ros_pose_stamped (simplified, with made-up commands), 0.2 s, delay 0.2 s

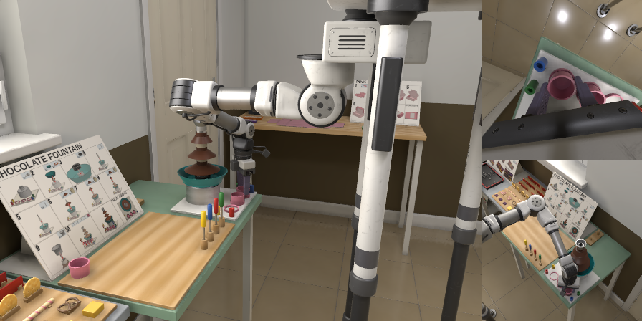R 532 -359 42, 0 0 -100, -61 79 0, 47. Base. Camera 176 947 562, 26 -92 -29, -96 -27 0
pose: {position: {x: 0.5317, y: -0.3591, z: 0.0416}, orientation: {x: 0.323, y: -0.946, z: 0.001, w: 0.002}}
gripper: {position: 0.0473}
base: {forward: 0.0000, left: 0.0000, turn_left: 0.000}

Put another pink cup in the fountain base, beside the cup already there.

pose: {position: {x: 0.5317, y: -0.3591, z: 0.0406}, orientation: {x: 0.323, y: -0.946, z: 0.000, w: 0.000}}
gripper: {position: 0.0623}
